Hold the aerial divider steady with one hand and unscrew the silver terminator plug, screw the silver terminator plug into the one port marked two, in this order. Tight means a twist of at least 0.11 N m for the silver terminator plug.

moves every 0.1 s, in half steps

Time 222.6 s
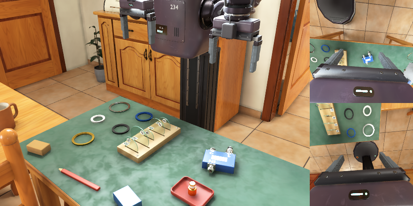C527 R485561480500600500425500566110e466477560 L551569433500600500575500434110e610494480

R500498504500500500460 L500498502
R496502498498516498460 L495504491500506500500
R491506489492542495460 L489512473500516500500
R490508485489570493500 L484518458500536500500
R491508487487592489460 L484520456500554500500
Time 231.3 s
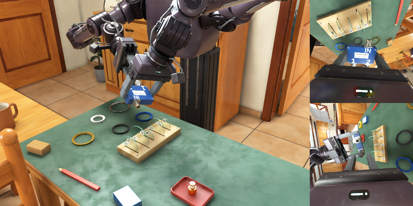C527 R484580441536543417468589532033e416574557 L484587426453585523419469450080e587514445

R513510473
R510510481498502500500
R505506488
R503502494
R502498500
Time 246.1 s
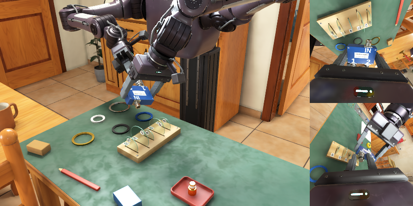C527 R486582437535542417457428445031e412553554 L484587426453585523419469450080e587516444

R500498502540548402500
R500498504540548402500
R500498504542550402500e510548499
R502498502542550402500
R502498502542550402500
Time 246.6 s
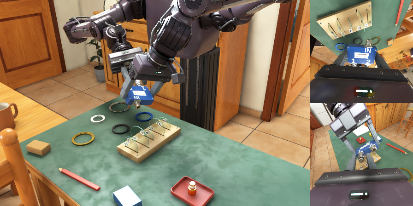C527 R486582437535542417407519470031e415567554 L484587426453585523419469450080e587516444

R502500502542550402500e519548496
R500498502540550402500
R500498504538546407469e520544498
R500498504524528442500
hold
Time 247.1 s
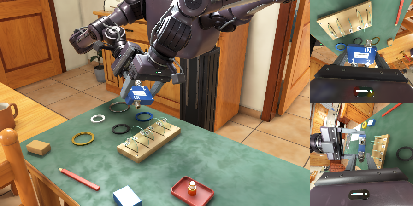C527 R486582437536542417442580516031e419578553 L484587426453585523419469450080e587516444

hold
hold
hold
R500498504497496506500
R502498502482480540500
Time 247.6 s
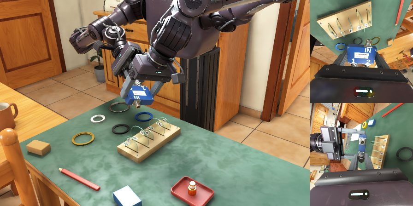C527 R486582437536542417437577512019e419578553 L484587426453585523419469450080e587516444

R502498502466460579500
R500498504458452596500e478448502
R500498504458450598500
R500498504457450600500
R500498504457450600500e488452499
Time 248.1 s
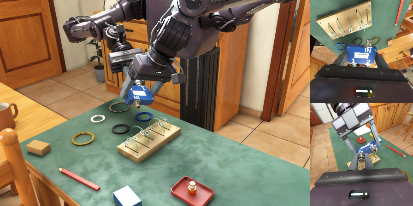C527 R486582437536542417410493457019e414566554 L484587426453585523419469450080e587516444

R500498504458452598500
R500498504458452598500e492448497
R500498502458452598500
R498498502458452598500
R498498502457450600500e496448496
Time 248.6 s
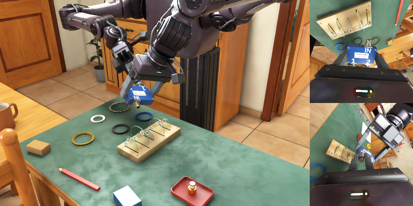C527 R486582437536542417482416449019e412552554 L484587426453585522420469450080e587515444

R498498502457452600500
R500498502458452598500
R500498502458452598500e504446496
R500498504458450598500
R500496502457450600500
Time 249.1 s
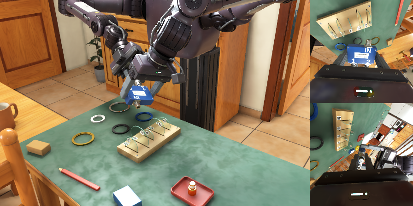C527 R486582437536542417575434499019e413537553 L484587426453585523420469449080e587516444

R500496502458450598500
R500498502458450598500e515448492 L502498504500500500500
R500498502456450598500
R500496502456450598500
R500496502458452598500e527446489
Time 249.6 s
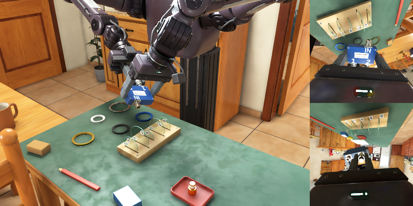C527 R486582437536542417582527550019e417524551 L484587426453585523420469449080e587515444

R500496502458452598500
R500496504458450598500
R500496504458450598500e536450486
R500498504456452598500
R500496504456452598500
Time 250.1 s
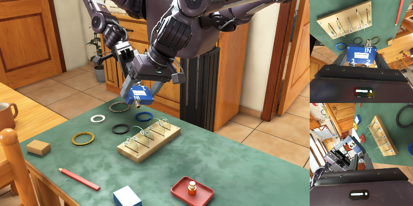C527 R485582437536542417496590544019e426509548 L484587426453585523419469450080e587516444

R499496506457450600500e548452485
R499496506460454592500
R499498506476472558500
hold
hold
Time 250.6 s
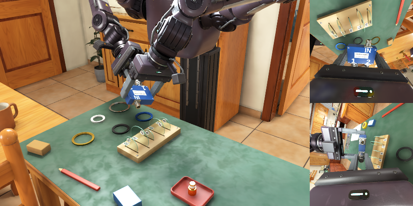C527 R486582437536542417440579515019e435500546 L484587426453585523420469449080e587516444

R497498506500500500500
hold
hold
R500498504500502498512
hold
hold
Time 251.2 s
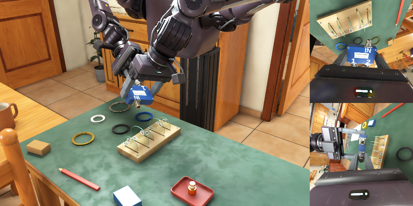C527 R485582437536542417440579514020e435500546 L484587426453585523420469449080e587516444

hold
hold
hold
R500498504503504492500
R502498504519520458500
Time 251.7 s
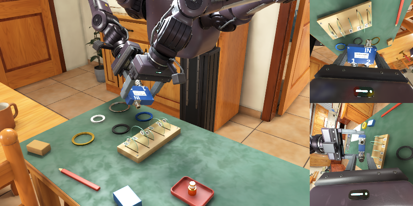C527 R485582438536542417446582519031e435501546 L484587426453585523420469449080e587516444

R502498504534538421500e461538508
R498500502540548406500
R500500502540550402500
R500498502542550402500e461552508
R500498504542550402500
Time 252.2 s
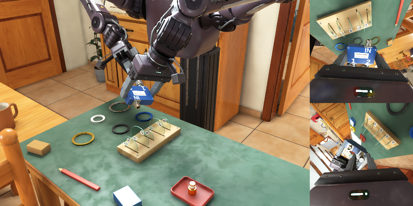C527 R485582437536542417542572555031e423513549 L484587426453585523420469449080e587516444

R502498504540550402500
R502498504540550402500e473552507
R500498502542550402500
R500498502542550402500
R500498502540550402500e481554504
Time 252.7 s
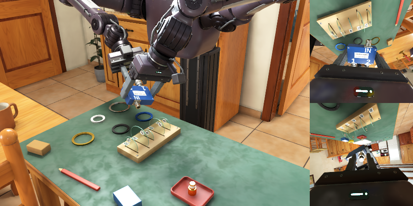C527 R485582437535542417593482530031e415527552 L484587426453585523420469449080e587516444

R500498502540550402500
R502498504542550402500e487548505
R500500504542550402500
R502498502540550402500
R500498502540550402500e496552502
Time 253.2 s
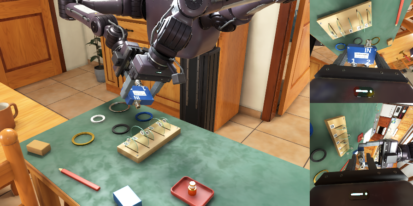C527 R486582437535542417538412472031e412542553 L484587426453585523420469449080e587516444

R500498502540550402500
R500498502542550402500
R502498504542548402500e502548500
R502498504540548402500
R500498502540550402500e506548501
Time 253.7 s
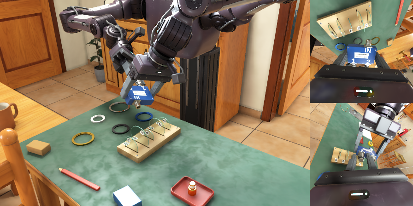C527 R485582437536542417439443445031e412555554 L484587426453585523420469449080e587516444

R500500502542550402500
R502498502542550402500
R500500502542550402500e512548497
R500498502540550402500
R500498502540550402500
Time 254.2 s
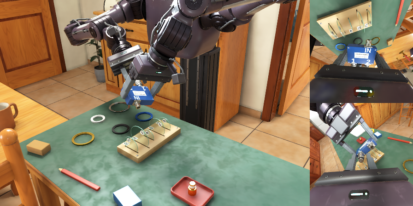C527 R486582437536542416410539481031e415569554 L484587426453585523420469449080e587516444

R502498504542548402500e521546496
R500498504540546408469
R502498502524530442500
hold
hold
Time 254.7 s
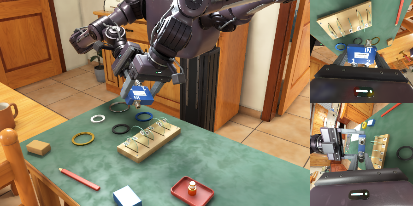C527 R486582437536542417442580516019e419578553 L484587426453585523420469449080e587516444

hold
L500496504
R500498504495496508500
R500498504481478542500
R500498504466460579500e480456500
